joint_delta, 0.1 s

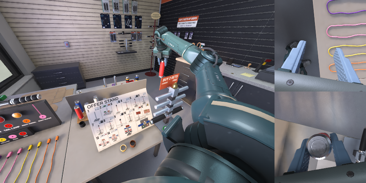R joints 117 69 -99 58 -114 100 65, 452 -672 418, 5 -41 -91, -99 -13 1, 36. L joints 108 56 -123 76 -76 75 69, 520 426 224, 2 1 -100, 81 -59 1, 51. Torso joints 460. Base. Head -44 34. Camera 93 -61 626, 60 -58 -56, -69 -72 0

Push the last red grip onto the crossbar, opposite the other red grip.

R501501500500500500500464 L501501500502499500501500 B508472482
